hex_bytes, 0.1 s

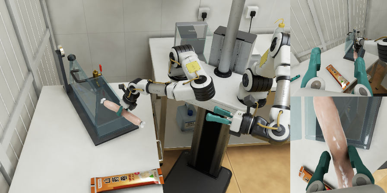R -114 987 1022, -40 91 9, 61 19 76, 37. L 223 637 648, -87 7 49, 48 38 79, 72. Camera 1154, 0 66 75, 100 0 0

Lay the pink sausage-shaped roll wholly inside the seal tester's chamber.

90B8578617D381B87E89C802801804800800800000
